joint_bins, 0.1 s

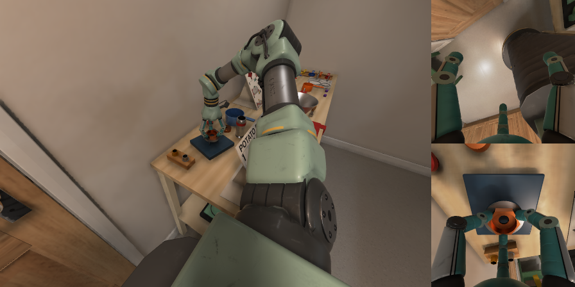R joints -37 121 -4 83 -70 64 21, 407 -597 78, 0 0 -100, -67 75 0, 46, tips 0 -29 146, 27 16 146, -28 16 146. L joints 159 18 -142 142 149 -47 171, 282 136 222, 0 0 -100, 0 -100 0, 142, tips 0 82 147, 71 -41 147, -71 -41 147. Torso joints 309. Base. Head -59 41. Camera 68 -74 552, 39 -64 -66, -85 -52 0

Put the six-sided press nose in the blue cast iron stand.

128 128 128 128 128 128 128 56 128 122 130 135 132 132 122 132 132 128 128 128 128 128 128 128 255 128 128 128 128 128 128 128 128 128 128 128 128 128 128 128
